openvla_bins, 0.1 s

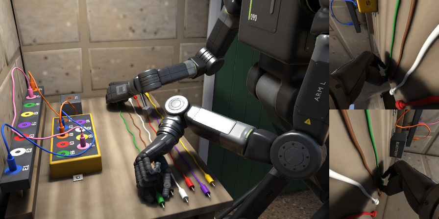R -196 -30 1159, -24 23 94, -96 10 -26, 11, tips 14 28 125, 15 65 126, 6 43 74, -10 40 66, -22 40 59. L -17 195 661, 25 86 -44, 95 -12 30, 10, tips 14 -29 124, 15 -65 126, 6 -43 74, -9 -41 66, -21 -39 60. Base. Camera 460, 2 -91 -41

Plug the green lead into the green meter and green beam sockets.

128 128 128 128 128 128 6 128 128 128 128 127 128 128 128 128 128 128 128 128 128 128 128 128 128 128 128 128 8 128 128 128 128 128 128 128 128 128 128 128 128 128 128 128 128 128 128
